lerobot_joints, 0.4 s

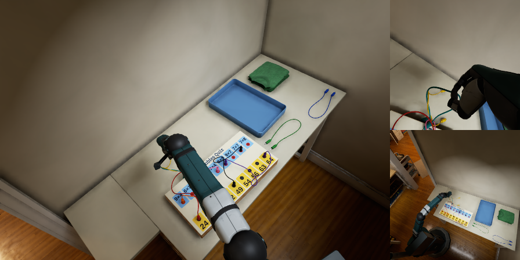R joints 89 33 65 43 -3, 89 -691 241, -3 -4 -100, 6 -100 3, 0, tips 18 39 105, 20 47 107, 6 45 63. Torso joints 486. Base. Camera 185 -127 1098, -23 -57 -79, -88 46 -8
{"j1.pos": 88.7, "j2.pos": 32.6, "j3.pos": 65.0, "j4.pos": 43.4, "j5.pos": -3.0, "grip.pos": 0, "thumb_x.pos": 17.5, "thumb_y.pos": 38.6, "thumb_z.pos": 105.3, "index_x.pos": 19.9, "index_y.pos": 46.9, "index_z.pos": 106.7, "middle_x.pos": 6.1, "middle_y.pos": 45.0, "middle_z.pos": 62.9, "t1.pos": 485.8, "forward.pos": 0.0, "left.pos": 0.0, "turn_left.pos": 0.0}

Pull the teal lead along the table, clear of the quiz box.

{"j1.pos": 91.6, "j2.pos": 31.7, "j3.pos": 62.9, "j4.pos": 46.4, "j5.pos": -2.9, "grip.pos": 0, "thumb_x.pos": 20.5, "thumb_y.pos": 55.6, "thumb_z.pos": 95.2, "index_x.pos": 23.9, "index_y.pos": 31.7, "index_z.pos": 93.6, "middle_x.pos": 6.1, "middle_y.pos": 45.1, "middle_z.pos": 63.0, "t1.pos": 485.8, "forward.pos": 0.1, "left.pos": 0.0, "turn_left.pos": 0.0}
